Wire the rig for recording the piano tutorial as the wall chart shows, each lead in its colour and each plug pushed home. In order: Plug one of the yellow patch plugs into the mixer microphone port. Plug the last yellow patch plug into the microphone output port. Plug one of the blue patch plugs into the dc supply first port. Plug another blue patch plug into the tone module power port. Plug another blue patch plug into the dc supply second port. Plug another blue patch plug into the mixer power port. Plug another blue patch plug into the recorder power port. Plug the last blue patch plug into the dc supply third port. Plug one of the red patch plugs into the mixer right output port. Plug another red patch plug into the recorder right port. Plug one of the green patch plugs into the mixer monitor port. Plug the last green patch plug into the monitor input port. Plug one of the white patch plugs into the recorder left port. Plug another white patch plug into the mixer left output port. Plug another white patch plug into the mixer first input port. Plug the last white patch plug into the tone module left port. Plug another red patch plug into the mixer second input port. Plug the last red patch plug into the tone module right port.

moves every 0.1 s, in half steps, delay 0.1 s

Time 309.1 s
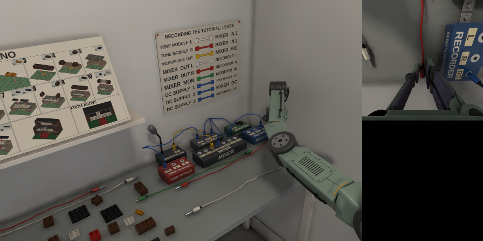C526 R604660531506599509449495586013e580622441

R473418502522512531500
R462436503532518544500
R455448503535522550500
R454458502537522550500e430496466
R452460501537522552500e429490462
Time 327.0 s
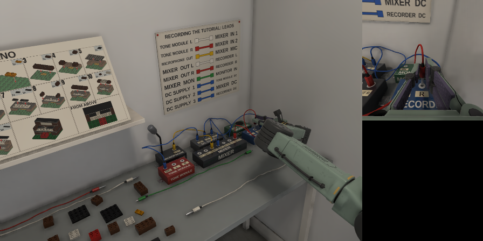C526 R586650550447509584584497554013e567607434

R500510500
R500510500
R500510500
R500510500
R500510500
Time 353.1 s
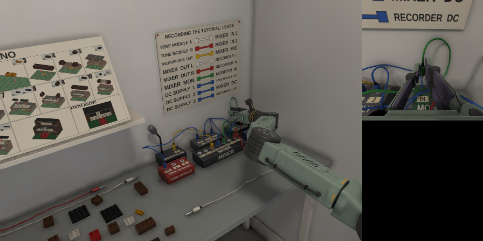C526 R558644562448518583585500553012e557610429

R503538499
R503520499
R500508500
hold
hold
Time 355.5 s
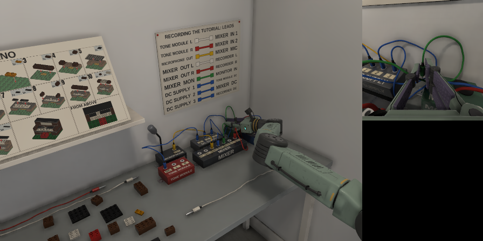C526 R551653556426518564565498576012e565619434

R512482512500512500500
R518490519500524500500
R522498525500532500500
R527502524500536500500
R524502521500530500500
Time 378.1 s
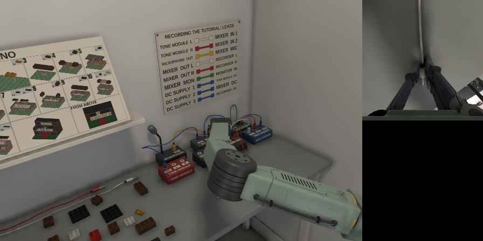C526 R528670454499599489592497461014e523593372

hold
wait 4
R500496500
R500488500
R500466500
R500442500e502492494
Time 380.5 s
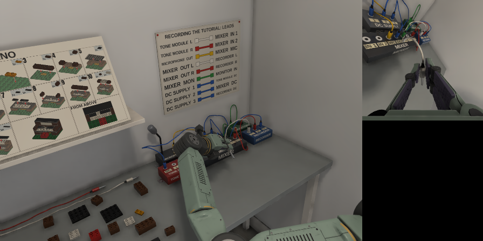C526 R535635473559539570570431479013e519634345

R510482537544470447500
R512484538543470449500
R510484539541470450500
R511484541530470459500
R514486545518470468500e532548522
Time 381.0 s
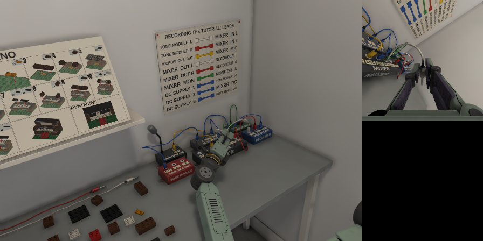C526 R537630483542482589540416464013e533669345

R518486555506466476500e492490514
R520488565496464483500
R522490566489464489500
R522494566486464492500e418340546
R517500562483464504500e433326565
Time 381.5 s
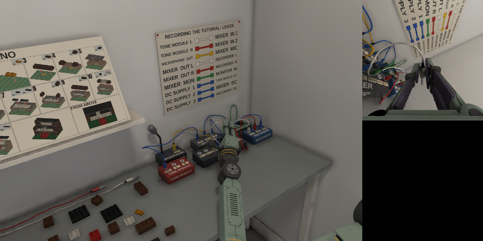C526 R541626498509472595532410470013e528663351

R517506557477466519500e457332577
R516506550472468536500e476324579
R516508546466472549500
R512506540464474554500
R510506537463474556500
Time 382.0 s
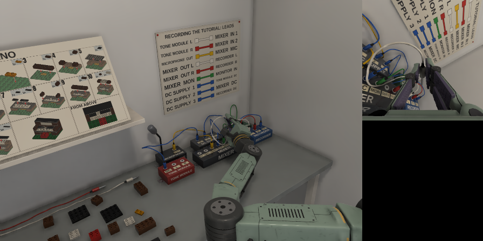C526 R545627512484489598555416500013e519621369

R510508537463474558500
R510508539462474560500e549410584
R510508537463474558500e543460579
R510512537463476556500e537494576
R512522533467478551500e536508574
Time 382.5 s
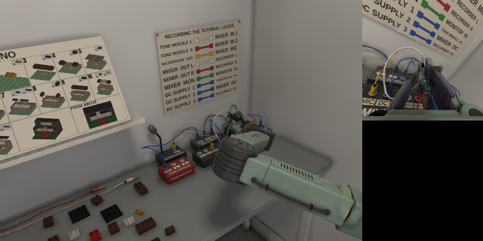C526 R548629521462507592584460537013e529594390

R511534526473482543500e537508568
R506546516481488529500
R505554509489492517500
R504554502
R504548500
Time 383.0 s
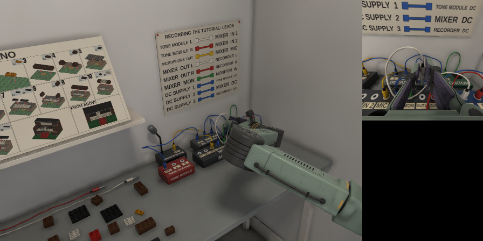C526 R550639527447511584584499554013e537597406

R501532498
R500518500
hold
hold
hold
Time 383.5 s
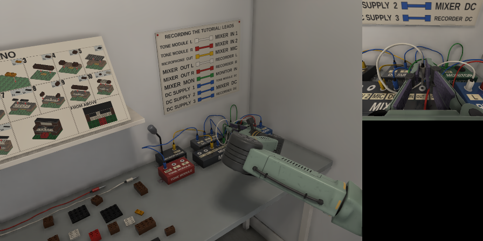C526 R550647527446510584584500554013e537602408

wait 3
R500502500
R500508500502500501500
R498512499
R498512499504500500500
R500510500
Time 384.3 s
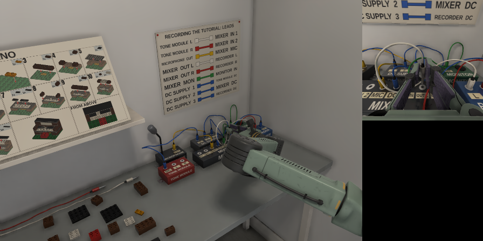C526 R550648527446509584584499554013e537603408

R500512500
R500510500
R500510500
R500510500
R500512500
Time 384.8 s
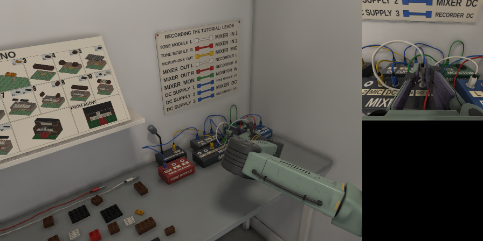C526 R550651527446508584584498554013e536606408

R500512500
R500512500
R500512500
R500514500
R500516500
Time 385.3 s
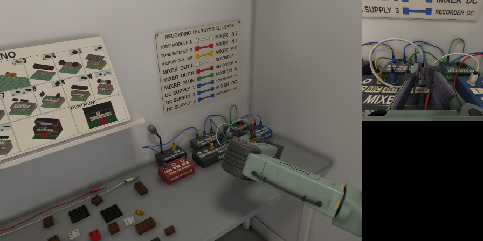C526 R550653527446508584584498554013e536608409

R497518501
R497516501
R498516499
R497520501
R497522501496500498500
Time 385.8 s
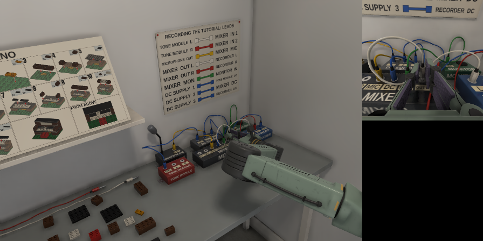C526 R550655527446507584584498554013e536609409

R497526501494500498500e503498503
R497528501493500497500e503498503
R497526501493500497500
R498522499
R498524499494500498500
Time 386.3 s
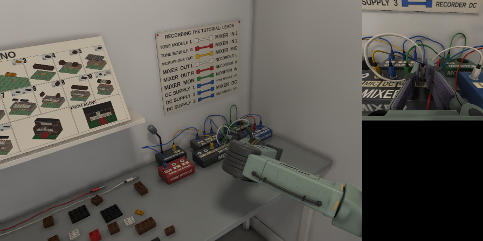C526 R550657527447509584584498554013e537609410

R497526501493500497500
R497528501
hold
R499504502498500499500
hold
hold
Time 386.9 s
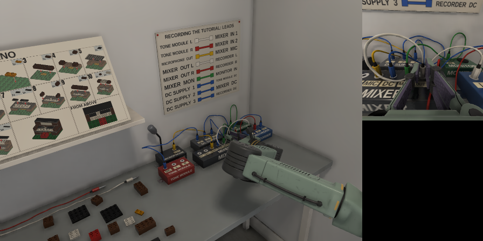C526 R550657527447509584584498554013e537610410

hold
hold
R498506499498500499500
R499504497496500498500
R500502496
R502500496496500498510
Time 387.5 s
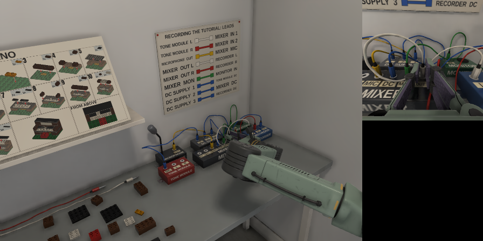C526 R550657527447511584584498554013e537609410

R502500496498500499507
hold
hold
R501500498
R505498493
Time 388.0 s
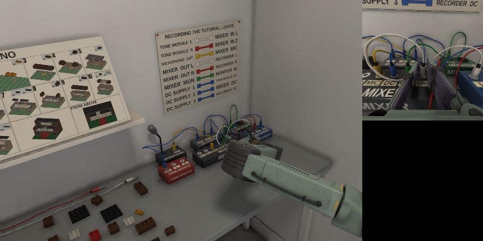C526 R550657527447511584584498554020e536609409

R508492486
R514484478
R520468467
R528446460
R530428454
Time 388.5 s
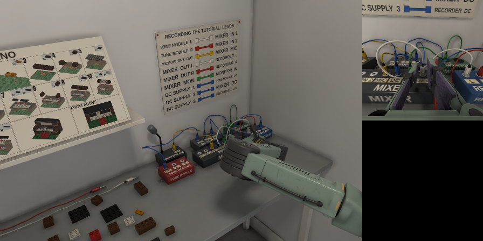C526 R554652521447512584585498553020e535606407

R532416450e496434468
R533418447e494450467
R539422438e487476464
R546434428e484486465
R552446418e483506473
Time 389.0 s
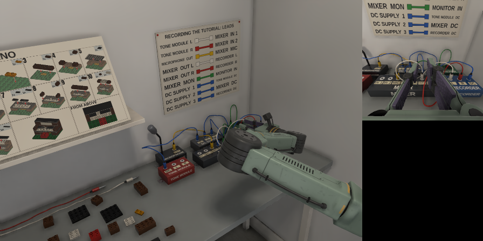C526 R563632506447512584585498553020e533594398

R556454413e490506483
R550466423e498494490
R537476444
R525484461
R514490478
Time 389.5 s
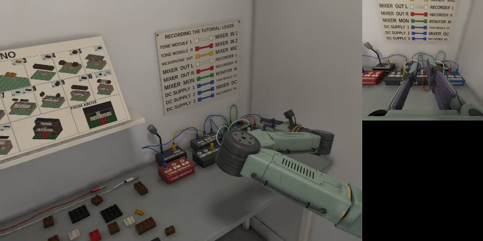C526 R575622487447512584585499553020e531592393

hold
R501498498
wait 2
B500501500
B502504498
B504509496
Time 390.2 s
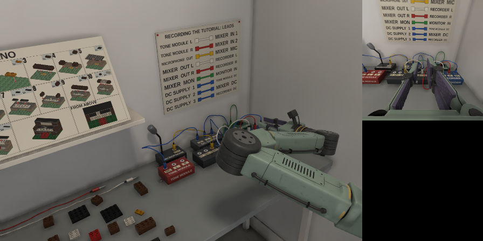C526 R576621485447512584584499554020e531591393

B507514494
B509519493
B511524491
B513528490
B515532488
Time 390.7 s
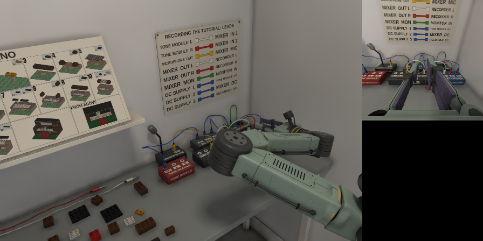C526 R572622484449511585586499552020e525591393

B516535487
B518538485
B519540484
B520542483
B520543483
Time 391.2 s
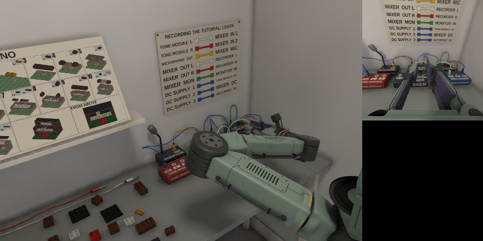C526 R561621480453511588588499547020e509591392

B521544483
B521545483
B521543483
B521543483
B520541484
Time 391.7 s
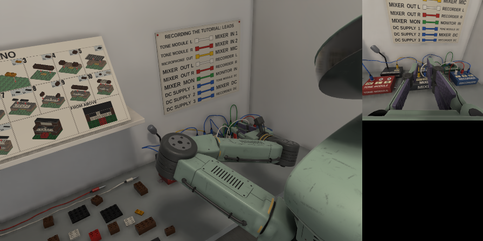C526 R547621477459511590591499542020e490591393

B518539485
B517536486
B515532487
B513529489
B511525490
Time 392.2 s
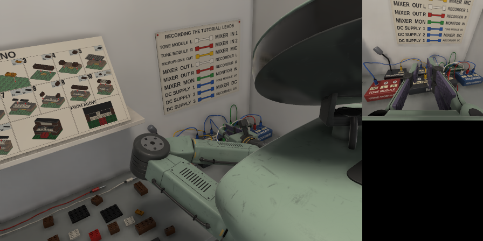C526 R535621476464511592593498537020e473591394

B509520492
B507515494
B505510496
B503505498
hold
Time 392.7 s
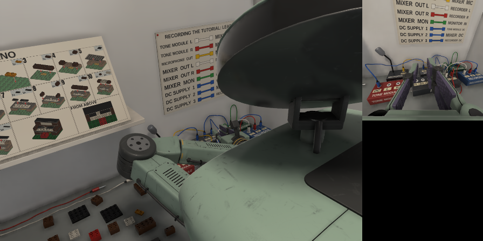C526 R529621475466511593594498534020e465591395

hold
hold
hold
R497500501
R486498503500498494500
R470496505502494486500
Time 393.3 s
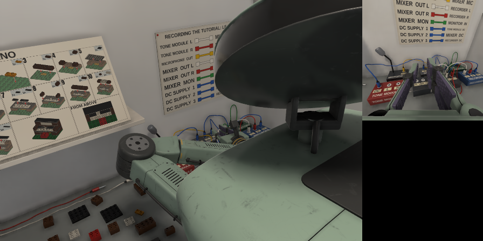C526 R529622475466512593594499534020e465591395

R444492509503488473500
R421490512503482462500
R400494510505478452500
R388498507505474446500
R390508497505474448500
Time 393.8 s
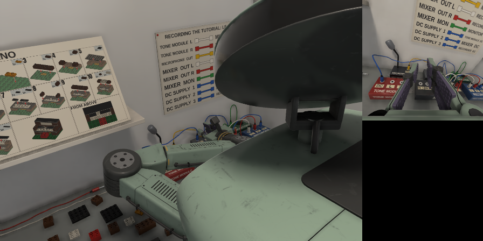C526 R512620477459520589585473545020e455600385

R394518490505476448500
R398534479505476446500
R404546470507472442500e471578429
R413558459506472440500
R421568451505470437500
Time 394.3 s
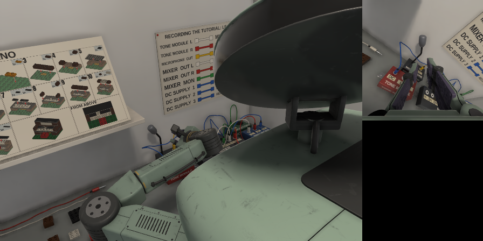C526 R485626474454539580549436559020e445619367

R430576444505470437500
R439582439503470436500
R444580442503474441500
R441574449504476445500
R429558468503480458500
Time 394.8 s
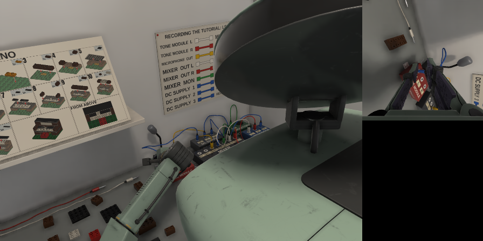C526 R467646459463560571490422561020e445646346

R416540488502486470500
R411524510496492483500
R416516525493496491500e491482507
R426516536488500493500
R439522542482500490500
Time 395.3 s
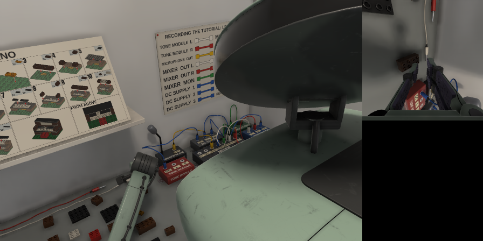C526 R446656458472569566463428559020e448654338

R459526541478500486500
R471526538477500488500
R484518528484500491500
R490512518489500495500
hold
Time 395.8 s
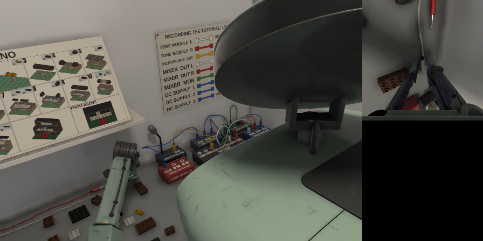C526 R435663468481582553457444571020e446646351

hold
hold
hold
hold
hold
R496506505495498496500
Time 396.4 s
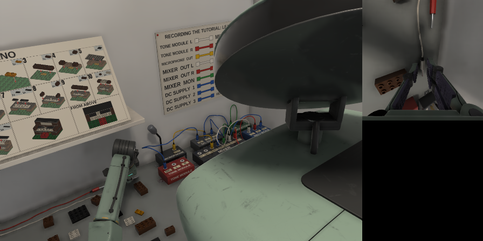C526 R434663469481584551457446572020e446645353

R493510510490498492500
R492514514483498489500
R490516513479498487500
R490516513476500485500
R493516512474500485500
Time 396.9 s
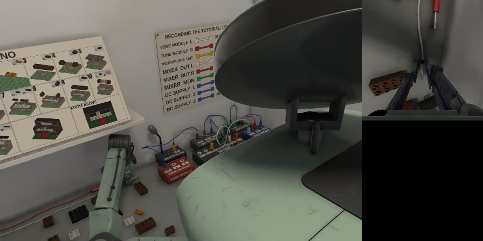C526 R432667471488591539451460577020e446641360

R493512510474500485500
R497512507474500485500
R498508506474500485500
R498506506478500486500
R498506504481500488500
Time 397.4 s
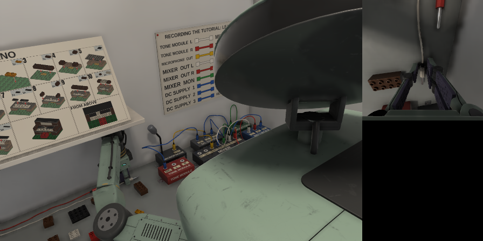C526 R431669473502599516447487584020e450633376

R497504501486500492500
hold
R500502500
hold
R500502500500498500487
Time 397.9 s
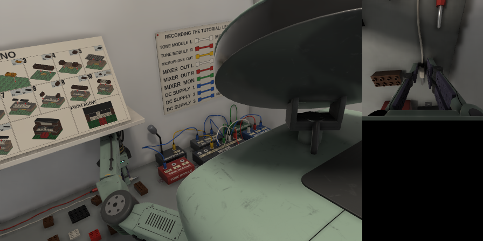C526 R431670474507599509447497585020e453629384

Re499496497
hold
hold
hold
hold
